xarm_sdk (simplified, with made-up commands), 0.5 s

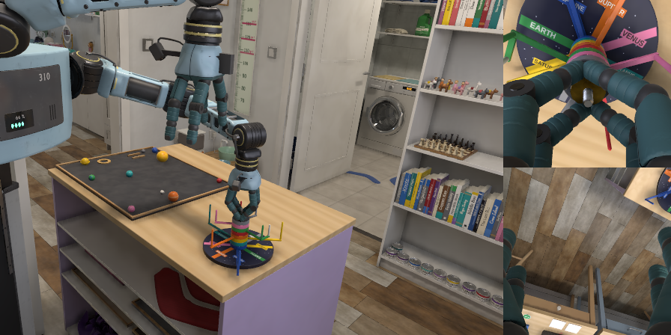R 563 -92 1218, 0 0 -100, 0 100 0, 112, tips 19 -66 131, 19 66 131, -19 66 131, -19 -66 131. L 556 245 893, 0 0 -100, -100 -2 0, 0, tips 20 3 128, 19 -7 130, -19 -1 129, -19 7 130. Base. Camera 832 -709 1400, -25 90 -35, 95 29 9
right.set_servo_cartesian([563.4, -92.5, 1218.4, -179.9, -0.1, 180.0])
right.set_gripper_position(850)
right.move_thumb(18.6, -65.8, 131.2)
right.move_index(18.6, 65.7, 131.2)
right.move_middle(-18.6, 65.7, 131.2)
right.move_ring(-18.6, -65.7, 131.2)
left.set_servo_cartesian([555.9, 244.6, 893.2, 179.8, -0.1, -88.8])
left.set_gripper_position(0)
left.move_thumb(19.6, 3.2, 128.3)
left.move_index(18.6, -7.5, 130.1)
left.move_middle(-18.6, -1.2, 128.9)
left.move_ring(-18.6, 7.4, 130.0)
base.move(0.0, 0.0, 0.0)

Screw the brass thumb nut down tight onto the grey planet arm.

right.set_servo_cartesian([562.8, -92.8, 1218.5, -179.9, -0.1, 180.0])
left.set_servo_cartesian([555.4, 244.3, 894.2, 179.8, -0.1, -100.1])
left.move_thumb(18.3, 0.7, 126.9)
left.move_index(18.6, 3.5, 125.1)
left.move_middle(-18.6, 5.4, 125.1)
left.move_ring(-18.6, -3.3, 125.0)
base.move(0.1, 0.0, 0.0)
